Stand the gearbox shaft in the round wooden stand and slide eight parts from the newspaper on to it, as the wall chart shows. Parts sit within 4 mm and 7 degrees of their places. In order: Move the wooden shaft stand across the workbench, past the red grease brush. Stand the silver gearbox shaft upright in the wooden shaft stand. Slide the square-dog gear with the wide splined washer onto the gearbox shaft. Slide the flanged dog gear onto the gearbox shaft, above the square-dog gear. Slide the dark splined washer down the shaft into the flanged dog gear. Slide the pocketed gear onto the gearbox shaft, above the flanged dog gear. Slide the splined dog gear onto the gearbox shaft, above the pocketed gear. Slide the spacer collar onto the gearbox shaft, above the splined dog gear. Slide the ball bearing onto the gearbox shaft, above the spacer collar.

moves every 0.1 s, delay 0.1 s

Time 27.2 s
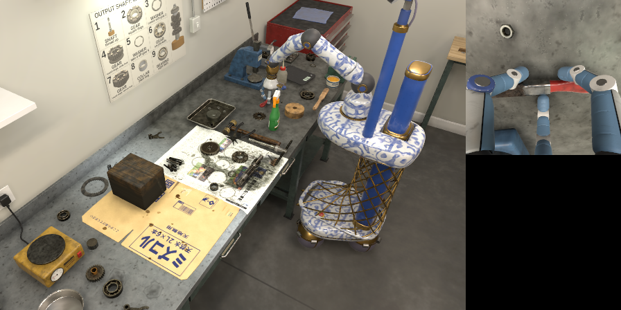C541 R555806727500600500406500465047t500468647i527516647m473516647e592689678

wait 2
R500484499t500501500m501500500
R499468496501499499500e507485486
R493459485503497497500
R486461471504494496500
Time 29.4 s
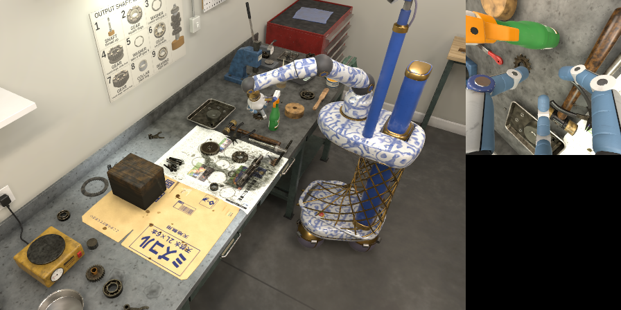C541 R536773646530584545445554436046t500469647i527516647m473516647e595695618

R506512455504494492500
R505509467503495494500
R503505482
hold
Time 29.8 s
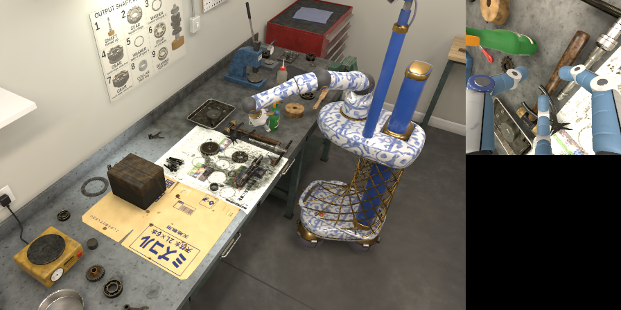C541 R538778627534577554458564436046t500469647i527516647m473516647e593706610

hold
hold
hold
B500502500
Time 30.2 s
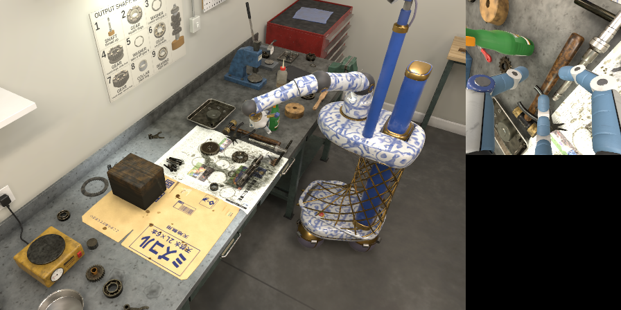C541 R538778625534577554458564436046t500469647i527516647m473516647e593707610

B499506500
B497511500
B496515500
B496519500
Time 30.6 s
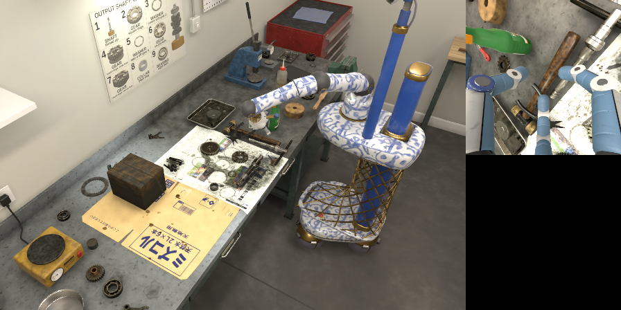C541 R537778622534577554458564435046t500469647i527516647m473516647e592707608

B495523500
B494527500
B493530501
B492533501
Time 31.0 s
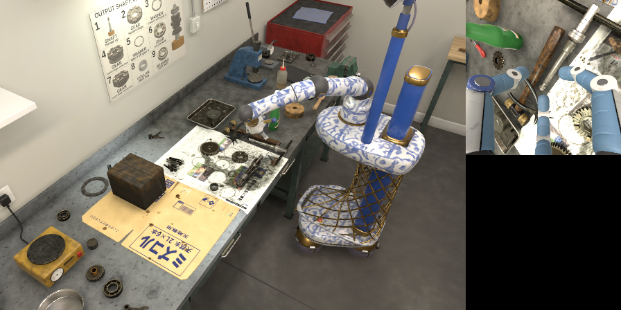C541 R533778613534577554458564435046t500469647i527516647m473516647e588707599

B492536500
B492538500
B491540500
B490541500
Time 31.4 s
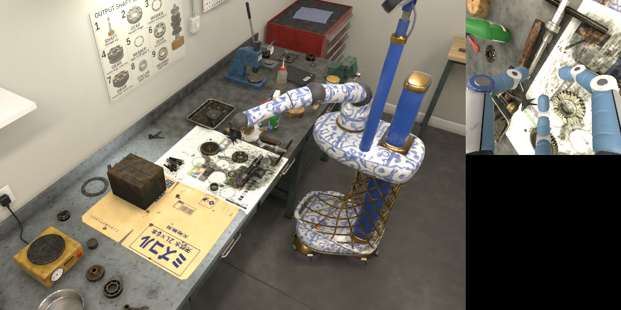C541 R527778598534577554459564435046t500469647i527516647m473516647e583707585

B490542500
B491542501
B491541501
B491541501
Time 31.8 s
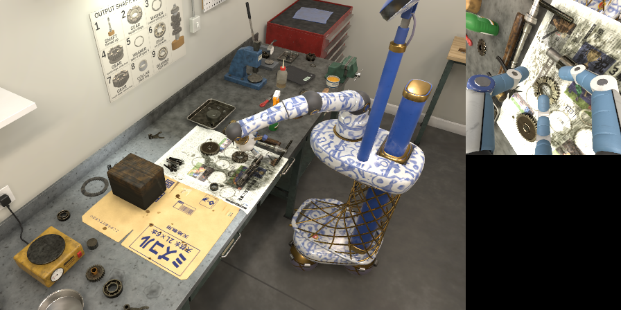C541 R520778579534577554459564435046t500469647i527516647m473516647e575707564

B491540500
B491538500
B492535500
B493533500
